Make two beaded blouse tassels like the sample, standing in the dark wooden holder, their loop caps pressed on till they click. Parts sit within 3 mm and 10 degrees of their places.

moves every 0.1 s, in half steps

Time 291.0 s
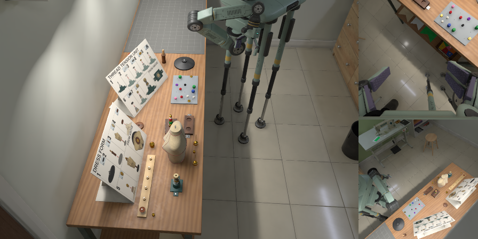C549 R588766613480593469437513577120e516737650

R500500500500500500460
R493514488499502498460
R478534469497504497460
R463552448493504495460
R451560434492502493460e455566498
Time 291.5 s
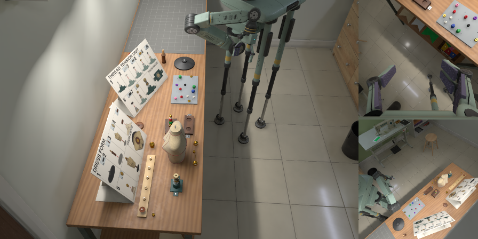C549 R583774606482593467440516578096e512742651

R444558424489498493460e452580498
R442552419487496493460e453584502
R438544414485494494460e460576514
R435534411485492497460e469550535
R435528411486490501500e478538530
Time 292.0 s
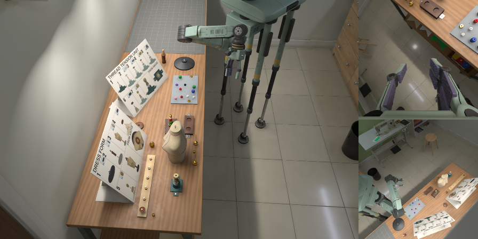C549 R567786584489589456437527572050e501760653

R434524412488488504500
R434524409492488509500
R433522408494488512500
R436520408497488515500
R434522409495486517500
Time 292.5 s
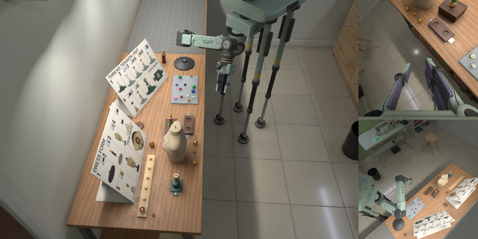C549 R550792560486586451427524564033e499768652

R433524408497486518500e500522472
R435522411497486518500
R436524408495488519500
R435524411495488519500
R434526409498488520500
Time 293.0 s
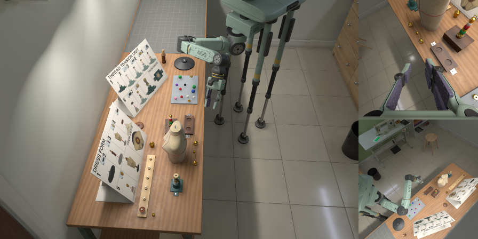C549 R533799536479583448417512554033e500772644

R435528411499490518500
R438530414501492517500
R445530423501492514500
R455530438500494510500
R468530457501496507500
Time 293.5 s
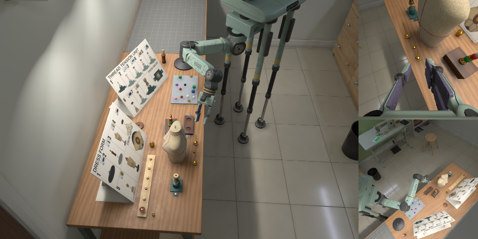C549 R519808517473581448412501548033e504775633

R481526474
R493518488
R496512495
R499506498498500501500
hold
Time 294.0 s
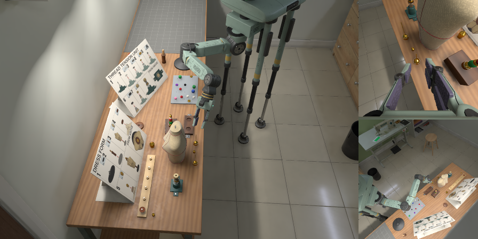C549 R517811515472580448412500547033e504777631

hold
hold
R500502500
hold
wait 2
R495518481
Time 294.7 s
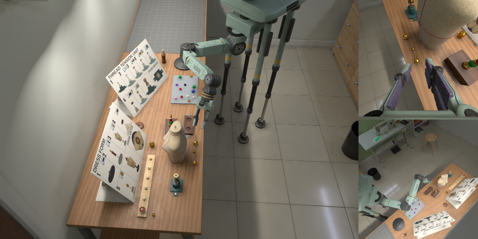C549 R517812514472580447412500547033e504777631

R488540463
R483556454
R482556455500498500485
R485548466
R488536476498500501500
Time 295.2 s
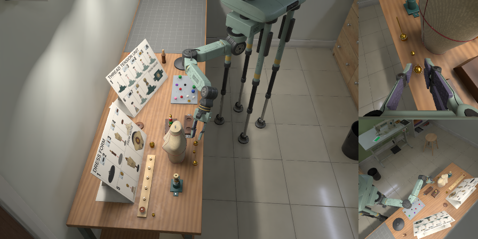C549 R513825504472581448412500547025e507784623

R493520488
R496508495
R499500498
R500500500500500500482
R500500500
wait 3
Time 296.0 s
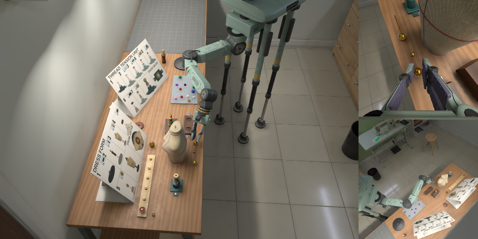C549 R513827503472580448412500547018e508785622

hold
hold
hold
hold
hold
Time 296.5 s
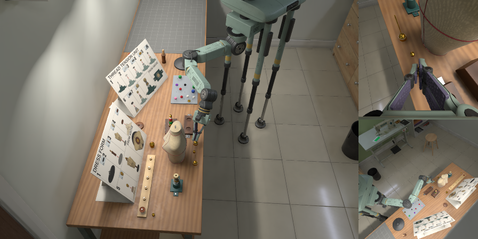C549 R513827503472580448412500547001e508785622

hold
hold
hold
hold
R499470508
R497442525500498500500
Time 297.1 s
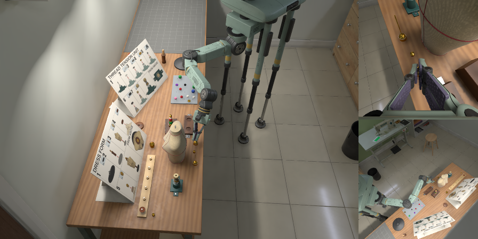C549 R513825503472580448412500547001e507784623

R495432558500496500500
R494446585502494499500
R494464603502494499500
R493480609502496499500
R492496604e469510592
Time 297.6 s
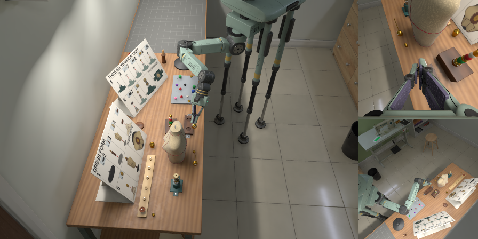C549 R511812525474580446410500543001e499779643

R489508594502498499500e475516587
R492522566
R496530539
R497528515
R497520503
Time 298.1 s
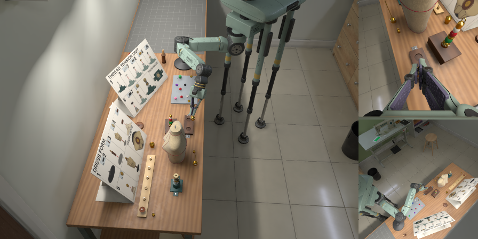C549 R509817541475580446410500543001e495783658

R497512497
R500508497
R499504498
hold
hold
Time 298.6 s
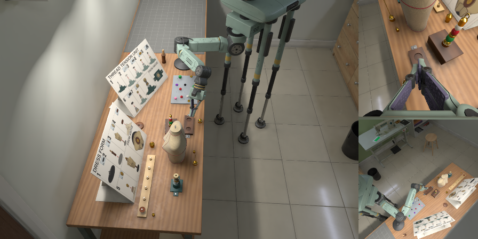C549 R509818540475580446410500543000e495784657

hold
hold
R507480505500498500534
R517460512502498499500
R537452527504496499500
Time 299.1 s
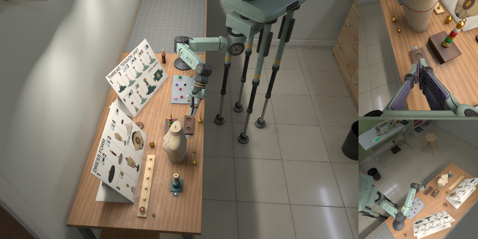C549 R510815541475581446409500542005e495782658

R551464538506494498500
R552480542506492498500
R547492539506492498500
R538504531
R526512520503496497500
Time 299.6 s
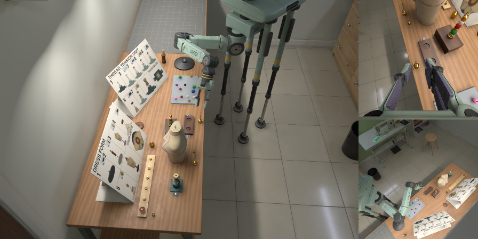C549 R523809551479583448407500537034e495777661

R512518508502498499500
R501516502
R499512498
R499506498
hold
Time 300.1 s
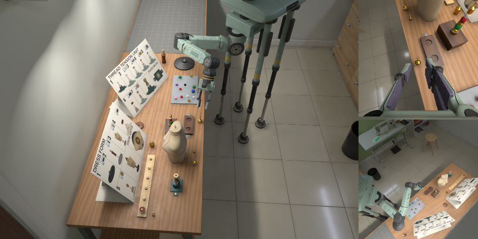C549 R524813552480583449407500536034e495779662

R500502500
hold
hold
R497520487
R493540475
R489552468
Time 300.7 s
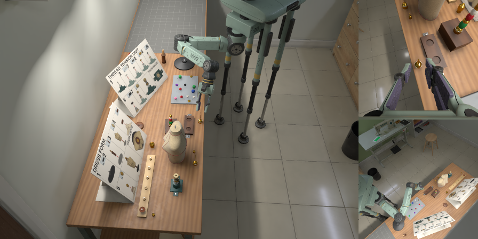C549 R523819548480584449407500536034e495781660

R486550470500500500484
R491540476
R493532482
R497518490
R496506495
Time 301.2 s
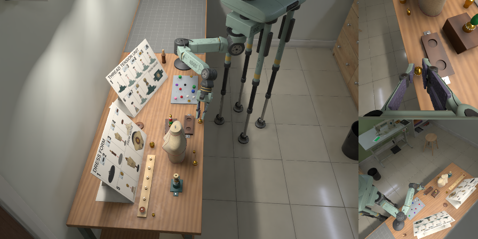C549 R521827543481584449407500536018e495786656

hold
R500500500
R500500500500500500482
hold
hold
hold
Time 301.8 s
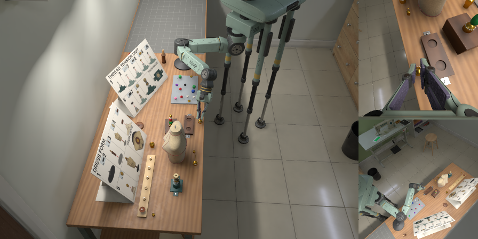C549 R521827543480584449407500536005e495786656

hold
hold
hold
hold
hold
hold
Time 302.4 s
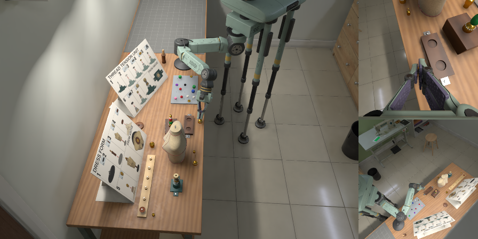C549 R521827543480584449407500536001e495786656

R493474498500502500500
R483450495
R466446489500506500500
R451462483500510500500
R451480483500510500500
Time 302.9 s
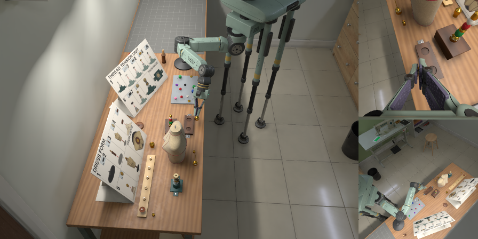C549 R514818541478584450408500540001e495781655

R461494487
R478504492
R491510495
R497512497
R499508498500502500500
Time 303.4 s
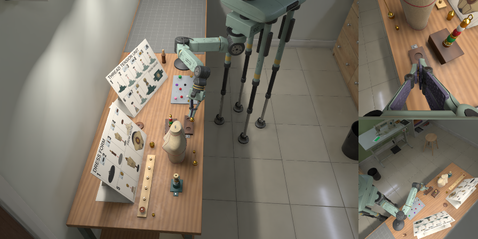C549 R509818539477584450409500542001e495782655

hold
hold
hold
R490502478
R480506457
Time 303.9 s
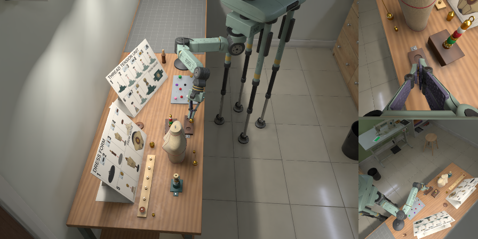C549 R507819536477584451410500543001e496782653

R477512449
R478512454
R485512469
R491514482
R497510493
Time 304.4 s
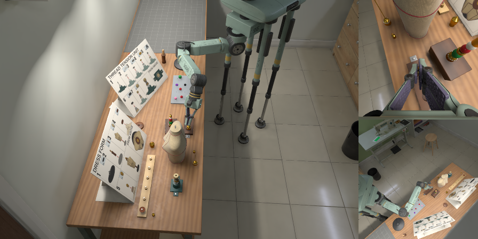C549 R503822527477584451410500543001e498784645

R499504498
hold
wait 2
R500504500
R500508500
R500510500
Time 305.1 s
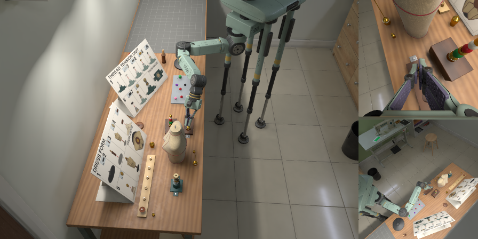C549 R503823527477584451410500543001e497785645

R500508500
R500508500
R500508500
hold
R498504501
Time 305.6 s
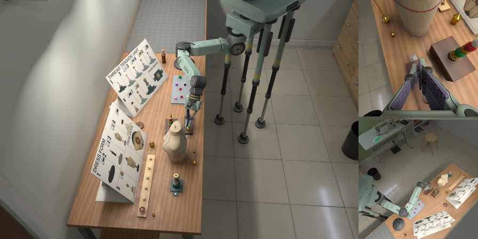C549 R503825527477584450410500543001e497785645

hold
hold
R500502500501500502514
R500500500
hold
hold
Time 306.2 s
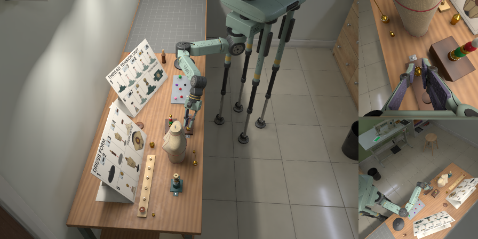C549 R503825527476584451410500543020e497785645

hold
hold
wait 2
R500468500
R501436504500500500512
R499422524
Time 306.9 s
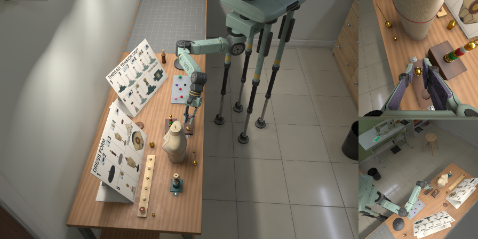C549 R503816528476584450409500543022e498782645

R496432549501502502500
R493460580502504506500
R494484600503504507500
R493500612506504508500
R491504616508504507500
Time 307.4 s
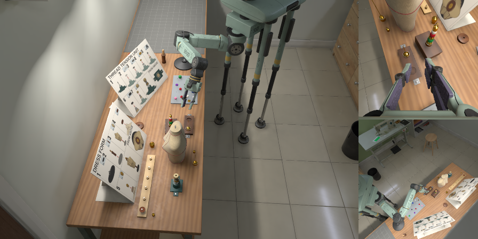C549 R501809552470583454411493545032e495776663

R491506616508506507500
R490506614509506505500
R488506613512506506500
R485506615511508504500
R485510612510508502500
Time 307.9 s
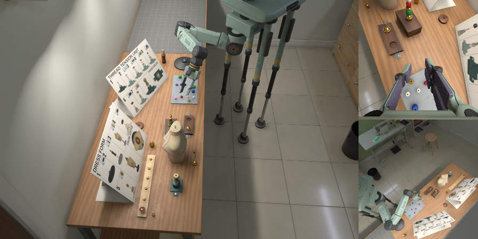C549 R498810581463585462415485550032e497774688

R487516614511508501500e523512592
R488516615515510493500e527514587
R488518615519510485500
R487518614518512478500
R485520612518512475500
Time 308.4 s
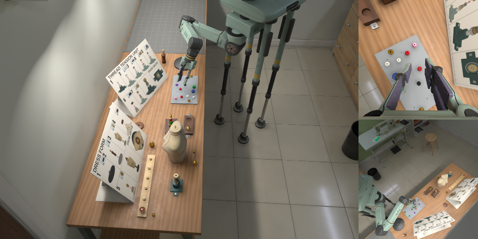C549 R495814611469592476418487555032e505778712

R485520612516514472500
R485522612514516470500
R488524603511516476500
R489526588508516481500
R491528569506514485500
